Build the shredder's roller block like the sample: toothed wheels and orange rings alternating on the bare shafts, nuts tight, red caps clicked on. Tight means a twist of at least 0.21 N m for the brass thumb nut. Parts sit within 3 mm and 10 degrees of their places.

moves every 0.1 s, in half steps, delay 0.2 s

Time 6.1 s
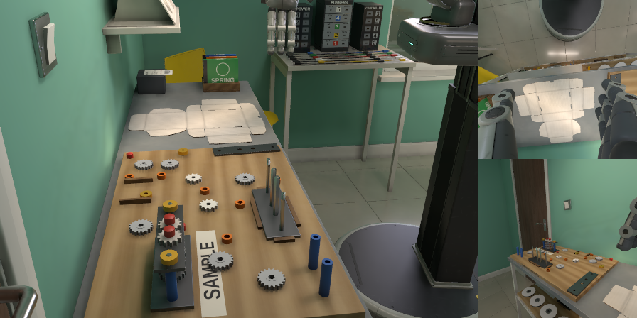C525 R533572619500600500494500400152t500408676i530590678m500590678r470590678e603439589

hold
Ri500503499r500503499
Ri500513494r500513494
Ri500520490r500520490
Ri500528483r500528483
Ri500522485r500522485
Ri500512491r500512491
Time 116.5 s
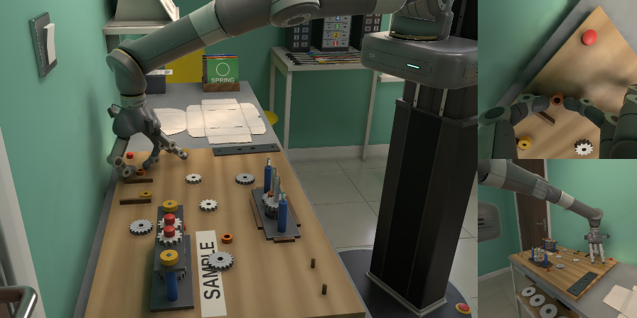C525 R437632509500600500568500573021t500476658i530623658m500520660r470622659e525524486

Rt500504500m500495500
Rt500500499i500501499m500498499
Rt500502497i500499501m500494496r500500499
Rt500504496i500495504m500491494r500496504
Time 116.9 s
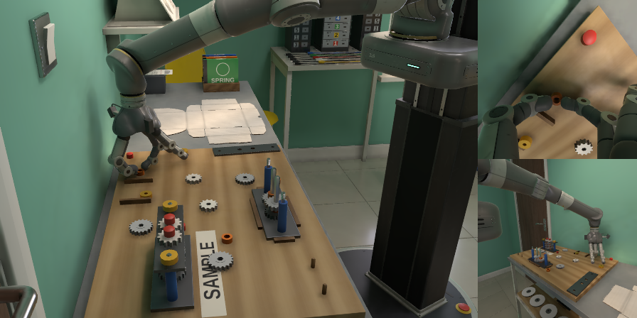C525 R437631509500600500568500573013t500480659i530623658m500516661r470622659e525524486

Rt500506497i500491507r500493506
R500496500t500507497i500491507m500490496r500492506
R500492500i500492506r500493505
R500478500i500492505r500494504
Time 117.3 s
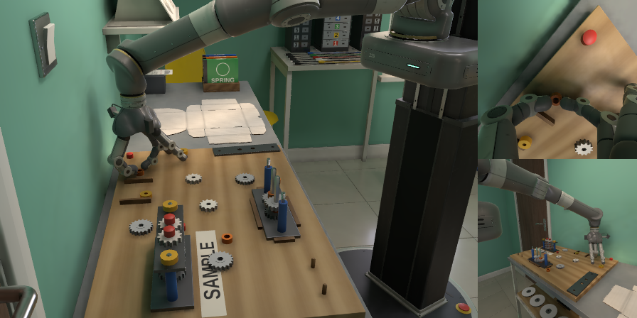C525 R437632509500600500568500573013t500479658i530618663m500515660r470617663e525524486

R503462498i500492505m500490495r500494504e509478488
R523444487500498500500i500492505r500493504e520458471
R544436471i500492505e537442452
R561438462500498500500r500495503e552436441
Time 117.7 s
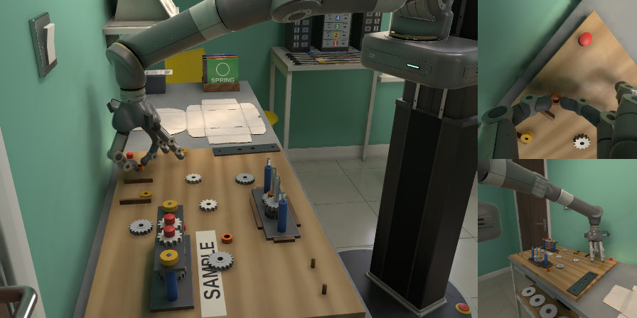C525 R437627509500600500568500573012t500479658i530608670m500515661r470609669e526521485

R573446455r500495503
R580456451501498497500
R583462447501496497500
R585468446
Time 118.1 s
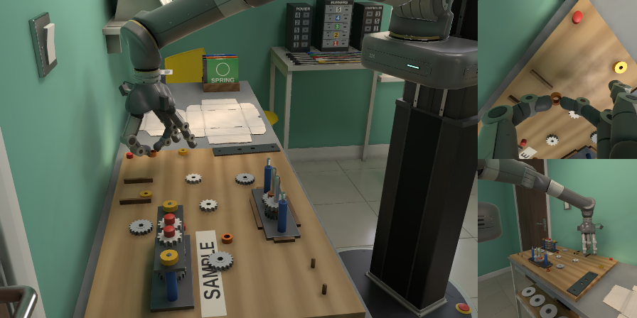C525 R450614501499600499567501574012t500479658i530600674m500515661r470602673e537507472

R586472448501498497500
R586476448501498497500e578466455
R586478448501496497500
R586482445
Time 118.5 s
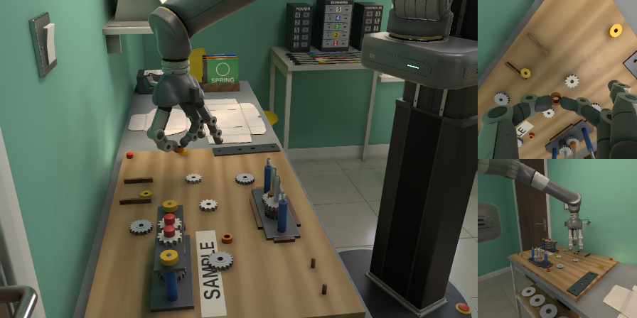C525 R468606490499600499566501575012t500479658i530600675m500515661r470600675e553495462

R586484445502498499500
R587488447502498499500
R587492447501496497500
R587496447
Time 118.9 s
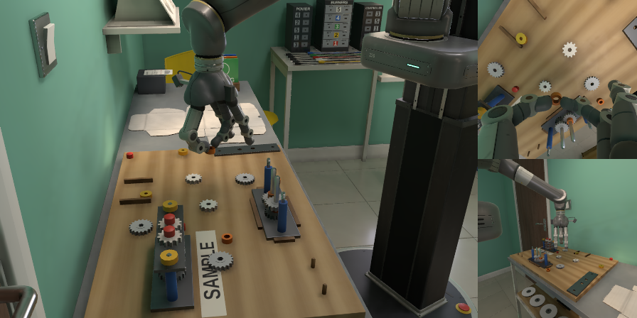C525 R487602478499600500564501577012t500479658i530600675m500515661r470600675e572488453

R586498445499498498500
R583504447500498500500
R577512453e577502487
R559518465501498497500e555510488
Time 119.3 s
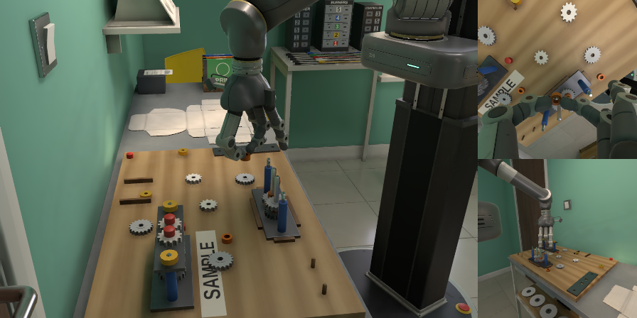C525 R507601466500600500562501578012t500479658i530600675m500515661r470600675e591482449

R538518477
R517510489499498498500
hold
R501500502
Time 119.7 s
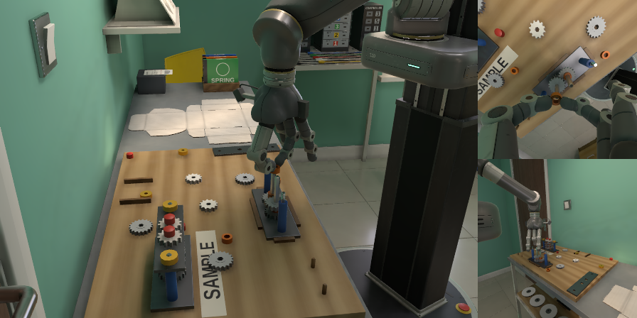C525 R520604458500600500562500579012t500479658i530600675m500515661r470600675e604484447

hold
hold
R499500503
R499502503
R499510503
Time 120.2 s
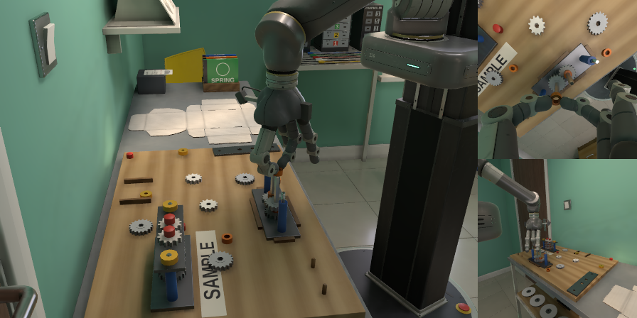C525 R521605458500600500561500579012t500479658i530600675m500515661r470600675e604484447

R501518502
R500528500
R500538500
R500548500
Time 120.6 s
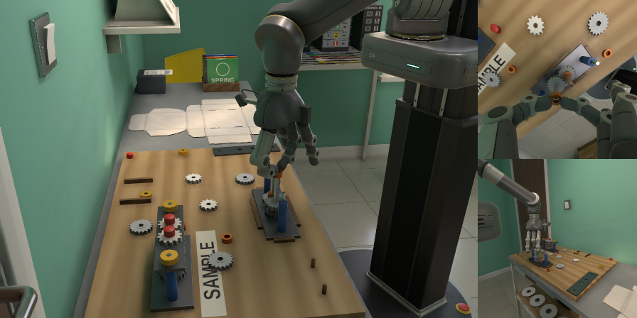C525 R520607458500600500561500579012t500479658i530600675m500515661r470600675e603485446

R500554500
R500546500
R500532500
R500514500
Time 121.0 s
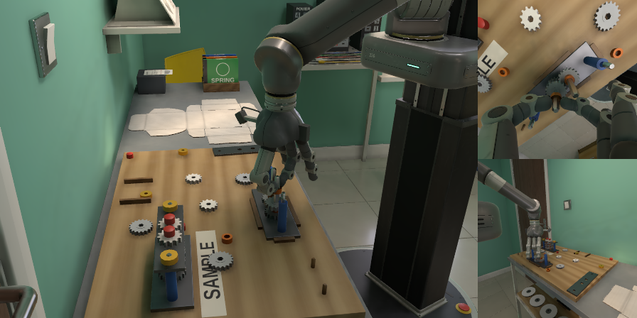C525 R520617458501600500561500579012t500479658i530600675m500515661r470600675e600491444

hold
hold
Rt500503498m500495497
R500498500t500500499m500499500
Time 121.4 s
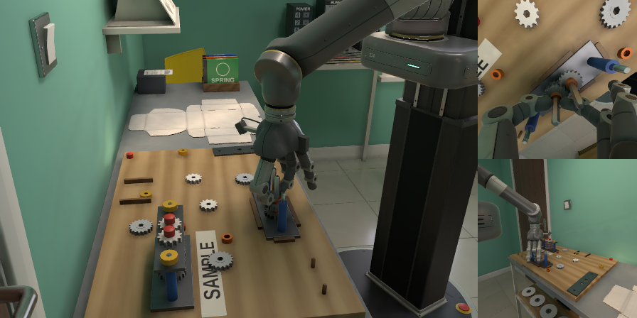C525 R520621458500600500561500579012t500479658i530600675m500515661r470600675e599494443

Rt500498500m500502500
R500496500t500497500m500503500
R500484500t500496500i500502499m500506500r500502499
R500466500t500489500i500513492m500513500r500513492
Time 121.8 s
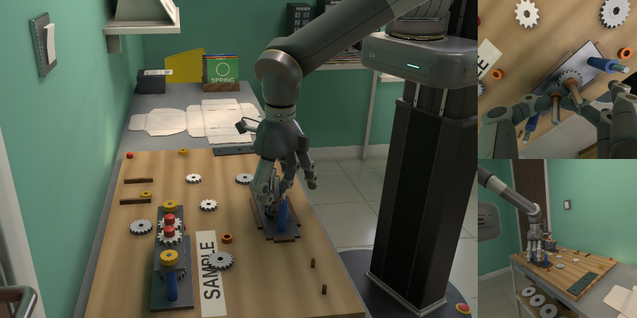C525 R520621458500600500561500579014t500478658i530600675m500515661r470600675e599494443

R499438498500498500500t500485502i500514491m500518500r500518488
R492416490500494500500t500488501i500513491m500514500r500517488e521452518
R478416469500480500500t500493500i500511491r500511491
R461430446500466500500t500497500i500511491r500508493
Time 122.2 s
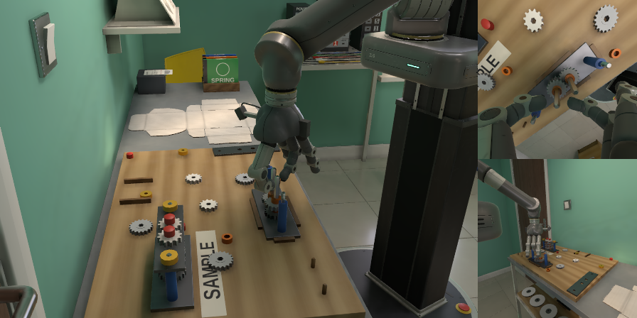C525 R520611457500600500560500580039t500467659i530611668m500530661r470613666e601488445

R446460427502454499500t500499500
R439488419502448499500i500505496r500504497
R438518418500448500500
R442538420498450501500i500501499
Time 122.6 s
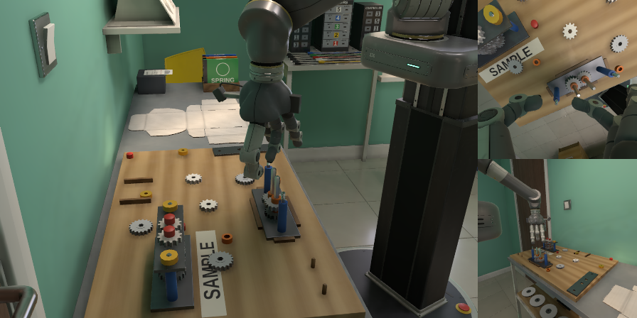C525 R511598445500600500535500594049t500463659i530623658m500535661r470623658e599482448

R449558428498454501500
R453572437498460501500
R461582446497466502500
R469582456496472500500e458572494
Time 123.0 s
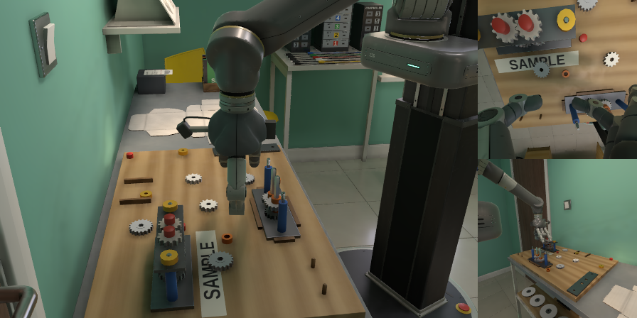C525 R499608428501600501499499600049t500463659i530624657m500535661r470625657e585491447

R478568469496480500500e470560496
R488550482497488502500e481536499
R493526492
hold
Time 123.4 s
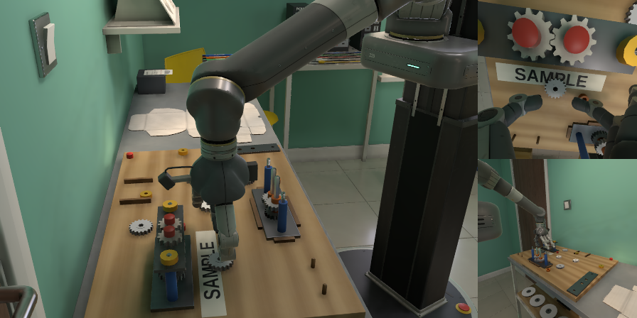C525 R492624419501600500479500598049t500463659i530624657m500535661r470625657e575506446

hold
hold
R501514502
R500526500
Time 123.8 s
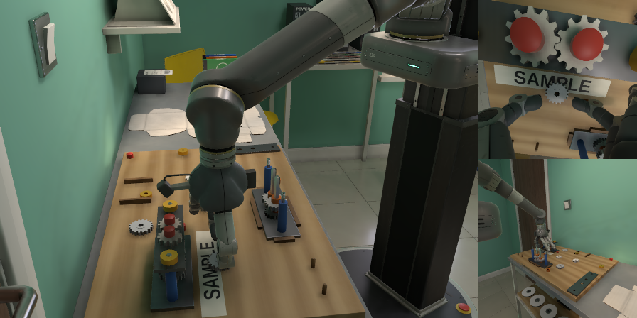C525 R492626419500600500479500598049t500463659i530624657m500535661r470625657e574508446

R498530501
R498526501
R500514500
hold
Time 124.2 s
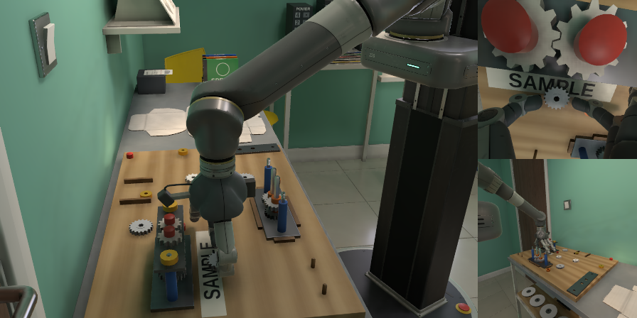C525 R491631419500600500479500598049t500463659i530624657m500535661r470625657e573511446

hold
R501500502
Rt500504499m500496499
Rt500505499m500495499
hold
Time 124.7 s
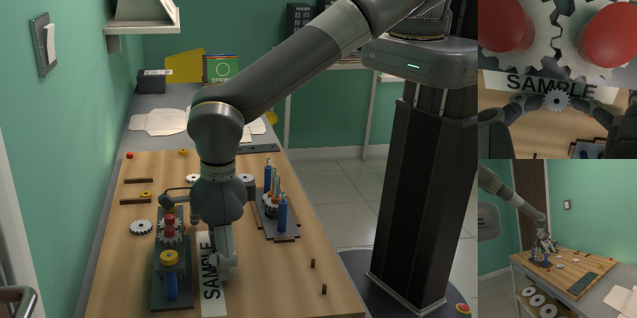C525 R492632419500600499479500598049t500463659i530624657m500535661r470625657e572512445

Rm500495500
Rt500502500m500495500
Rm500500501
Rt500505499i500498502m500496498r500499501
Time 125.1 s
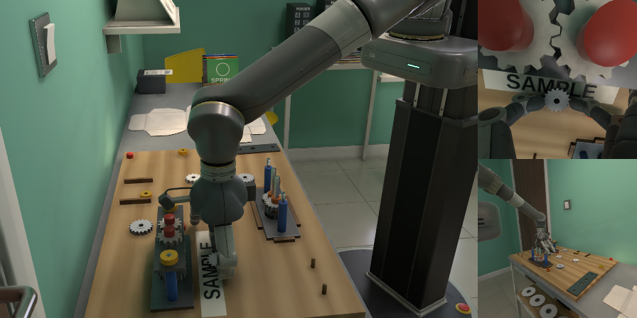C525 R492632419500600499479501598039t500467658i530624657m500530660r470625657e572512445

Ri500495505r500497503
Ri500493506m500495498r500496504
R500498500t500505498r500496504
R500494500m500494498r500496503
R500478500t500505498i500495503m500493498r500496503
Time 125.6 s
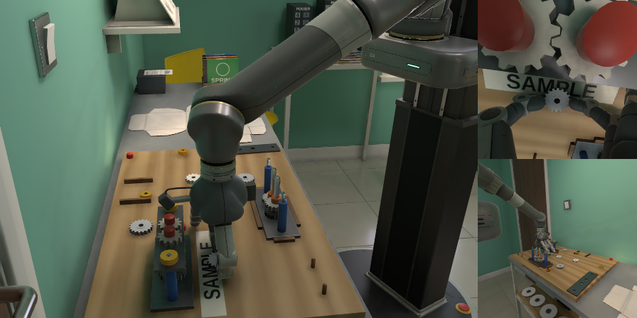C525 R492632419500600499479501598038t500468658i530620661m500529660r470622659e572512445

R503458505500496500500t500505498i500494504m500492497r500496503
R512436521500484500500t500506498i500493505m500491497r500493505
R523422542502472499500t500507497i500493505m500490496r500493505
R535426563502460499500i500492505m500489496r500494504
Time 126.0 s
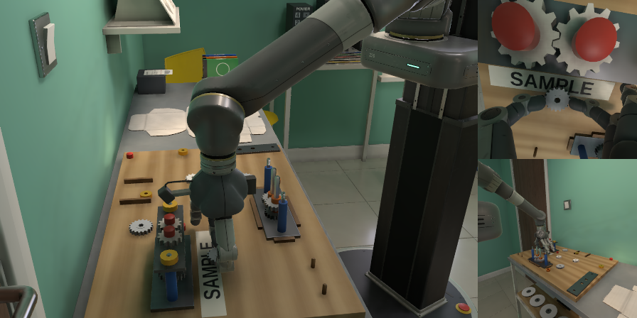C525 R492627419500600499478501597038t500468658i530614666m500529660r470617664e574509446

R543438577500450500500t500508497r500494504
R546450584502444499500i500495503m500487495r500494504e524406535
R550460587502440499500t500509496i500495503r500494503e520414539
R552468590502438499500i500495503m500486494r500495503
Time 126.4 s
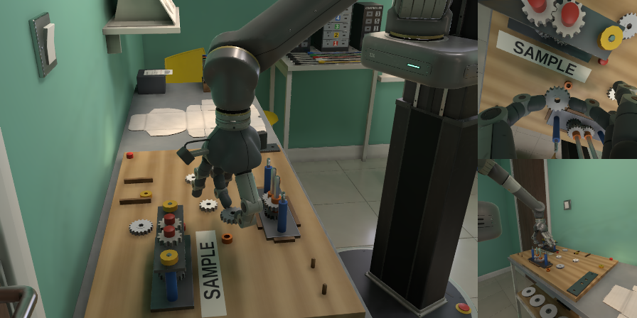C525 R499612432499600499450501587037t500468658i530605671m500529660r470609669e579488450

R551472593502438499500t500510496i500496502m500485494r500495502
R551480593502440499500i500497501r500494503
R548490587502444499500i500497501
R537502566503456498500i500496501r500495502
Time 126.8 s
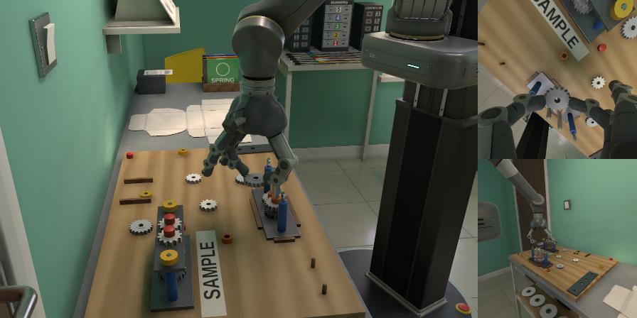C525 R510604451499600499417500555037t500469659i530600674m500529660r470602673e582468461

R523510542503472498500
R511508519502486499500
R503502505
hold
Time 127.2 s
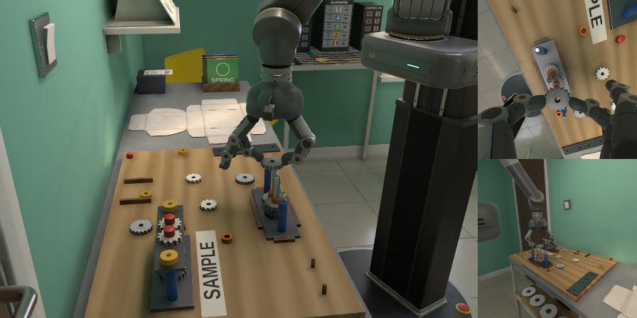C525 R519604466500600500403500524037t500469659i530595676m500529661r470596676e580458471

hold
R499500498502498499500
R500500500500496500500
R500500500500494500500
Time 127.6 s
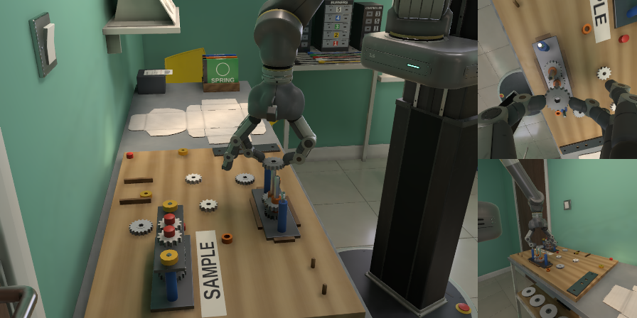C525 R519605467500600500403500522037t500469659i530595676m500529661r470595676e580458471

R500498500500492500500
R500498500500492500500
R502500499500494500500
R501508502
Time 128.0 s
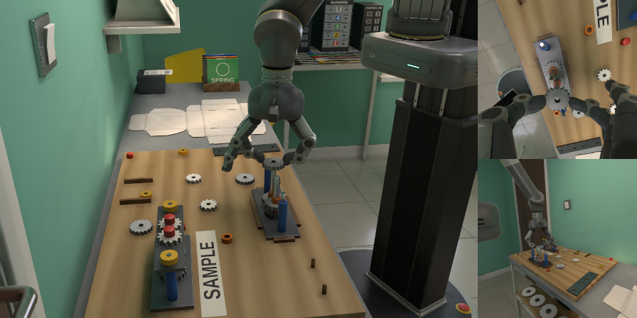C525 R519605467500600501402500518037t500469659i530595676m500529661r470595676e580458472

R501518502
R500528500
R500536500
R500548500
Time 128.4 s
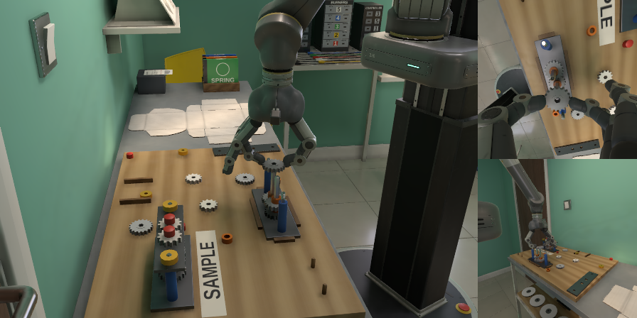C525 R519607467500600501401500515037t500469659i530595676m500529661r470595676e578459471

R498554501e468534483
R500546500e474530487
R500530500e483520494
R501514502e490508499
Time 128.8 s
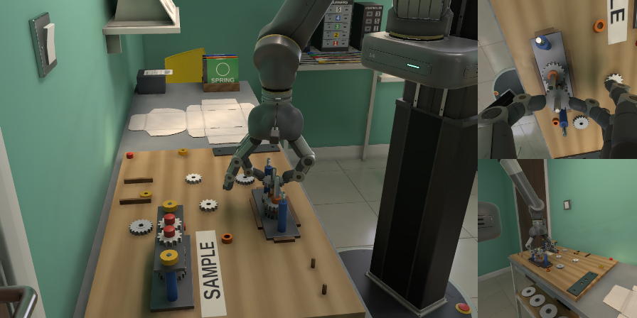C525 R519617467500600501401500515037t500469659i530595676m500529661r470595676e573465468

Re496502500
R500500500
hold
Rt500507496m500488495r500499500
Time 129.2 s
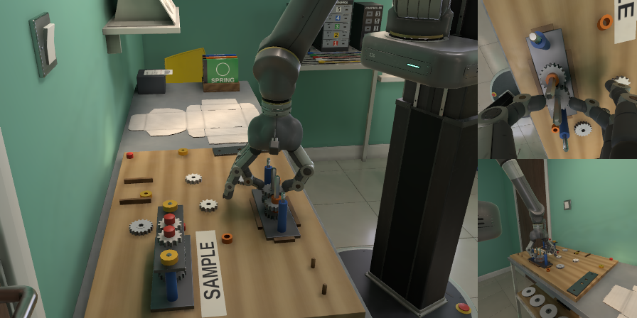C525 R519621467500600501401500515037t500469659i530595676m500529661r470595676e570467467

Rt500503499m500496499r500499500
R500498500t500499500m500501500r500501500
Rt500498500m500502500r500501500
R500496500t500496500m500504500
R500484500t500495500i500505498m500504500r500505498
R501466502t500497500i500515492r500516491
R502444515500508500500i500517491r500520489
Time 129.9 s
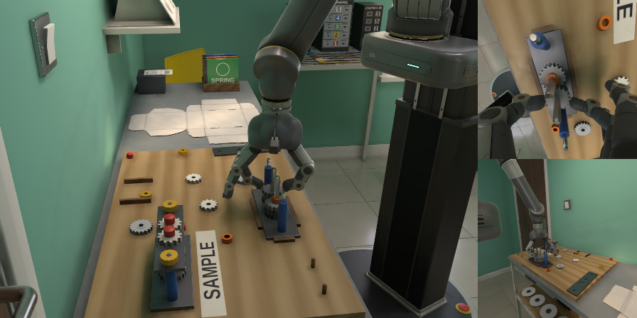C525 R519620467500600501401500515042t500466659i530595676m500532661r470596676e571467467

R503430530500518500500i500519488r500518488
R507446553499532498500t500500499i500516489m500500499r500514490
R510476572499546498500i500511491r500505496
R510514584500554500500i500507495r500509492e486502508
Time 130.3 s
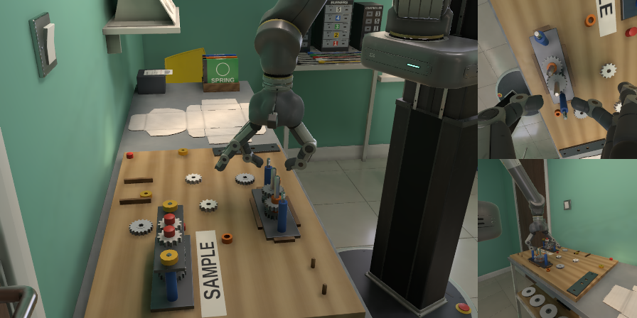C525 R520608471500600500403500525046t500464658i530615665m500534661r470616664e576459471

R511544585502556499500r500505496e463520500
R511564574502548499500r500504496e441534501
R507572562500538500500i500501499r500503497e430540502
R505562543500526500500r500502498e440538503
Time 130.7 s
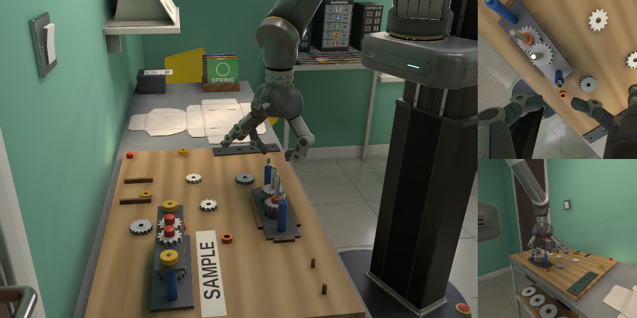C525 R522613489500600500421500561045t500465658i530624657m500533660r470623659e573458475

R505544525500514500500
R501522511501506502500
hold
hold
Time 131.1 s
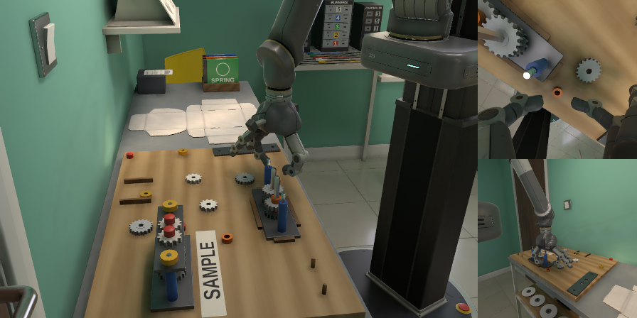C525 R523625497501600500433501574045t500465658i530624657m500533660r470625657e560466476

R502508499t500502500m500496500
R500516500t500510500m500489500
R500520500t500507500m500489500
R500520500m500495500
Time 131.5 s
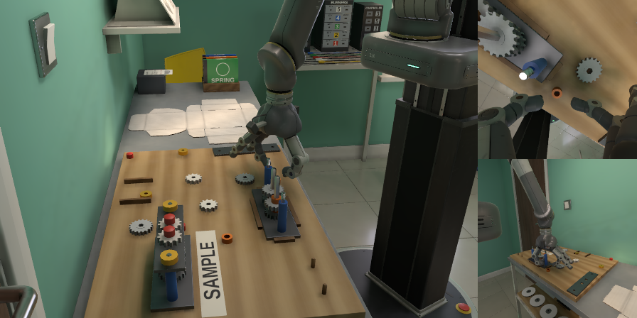C525 R524626497500600500433500574043t500465658i530624657m500532660r470625657e559467475

R500518500t500503500m500497500
R500516500
R500510500t500503500
Rt500499500
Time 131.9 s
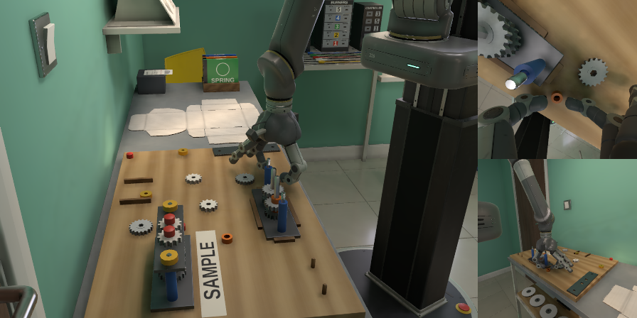C525 R523631497500600500433500574028t500472658i530624657m500523660r470625657e556470475

R500500500t500502499i500498502m500495498r500498502
Rt500502500i500501500m500499500r500501500
Rt500502499i500499501m500497499r500498501
Rt500505500i500500499m500496501r500500499
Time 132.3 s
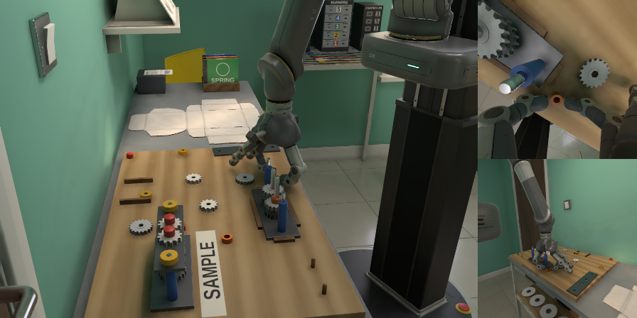C525 R523632497500600500433500574024t500473658i530624657m500520659r470624657e555471475

hold
Rt500504500i500503497m500496501
Rt500504500m500495500
Rt500504500m500495500
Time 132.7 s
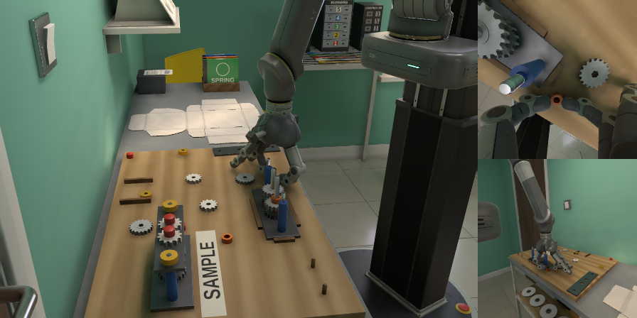C525 R523632497500600500433500574016t500478658i530620661m500517660r470620661e555471475

Rt500500499m500499500
Rt500502498i500503497m500496497r500504497
Rt500504497i500499501m500492495r500499500
Rt500506497i500495504m500491495r500495504
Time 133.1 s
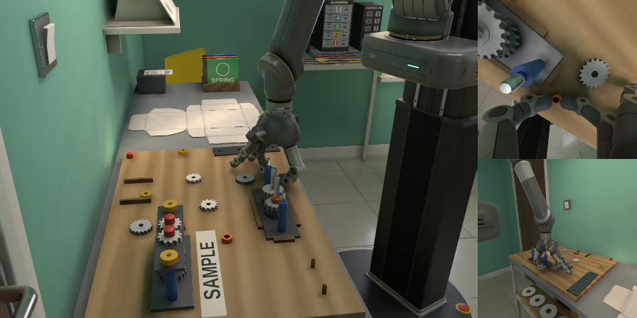C525 R523631497500600500433500574013t500479658i530620661m500515661r470619662e555471475

Ri500493505r500492506
R500498500t500507497i500492506m500490495r500492506
R500492500i500492505r500492506
R500480500i500492505r500492505
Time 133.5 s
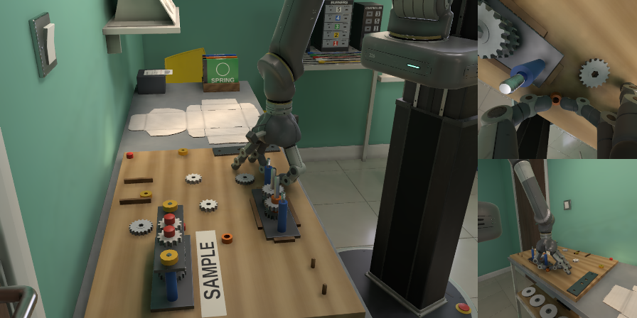C525 R523631497500600500433500574013t500479658i530614666m500515660r470615665e555471475

R500464500r500493505
R500442496i500493504r500496503
R497424486500496500500i500494503r500497502
R497416470500492500500i500495503r500502499
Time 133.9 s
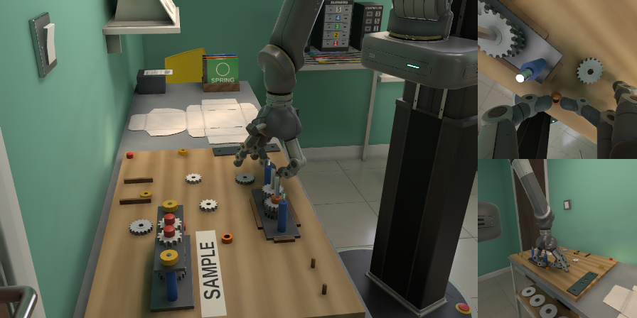C525 R523625497500600500433500574012t500479658i530606671m500515660r470606671e558468476

R494420453502488499500i500496502
R491436434502484499500t500507496i500496502r500502499
R488454420502480499500
R486476412501478497500r500500499
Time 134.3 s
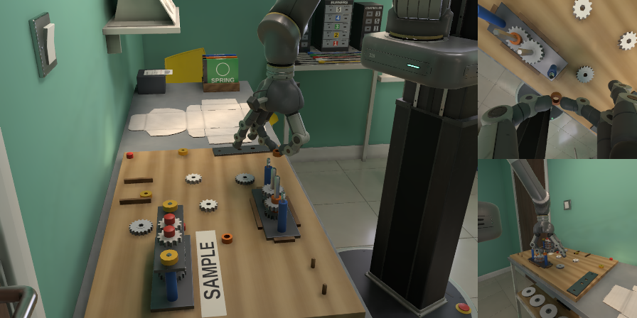C525 R522608489499600500428500569012t500479658i530599675m500515660r470607671e573457476

R487494415499480498500e521520468
R489504435500484500500i500498500
R495508457500488500500
R497506479
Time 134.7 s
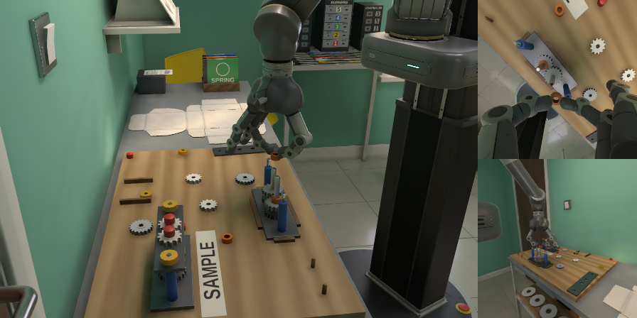C525 R520603471501600500418500557012t500479658i530597676m500515660r470603673e582458471

hold
R500500500498500501500
hold
hold
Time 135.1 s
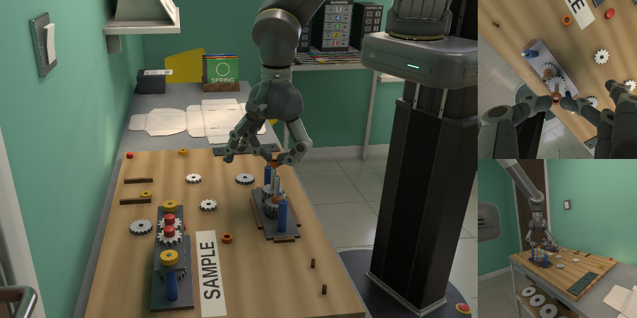C525 R519604467500600500416500554012t500479658i530595676m500515660r470602674e583460468

R500506500
R498514501
R498522501
R498528501
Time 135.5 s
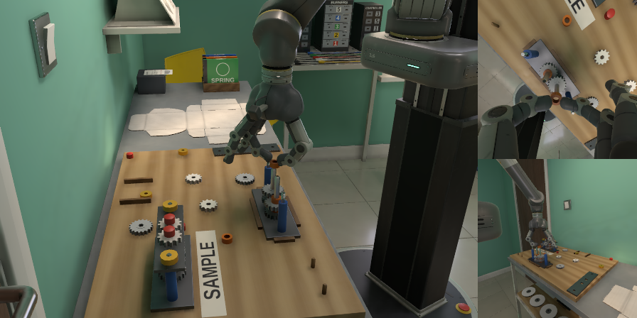C525 R519605467500600500416500554012t500479658i530595676m500515660r470602674e582460468

R498540501
R500548500
R500542500
R500528500
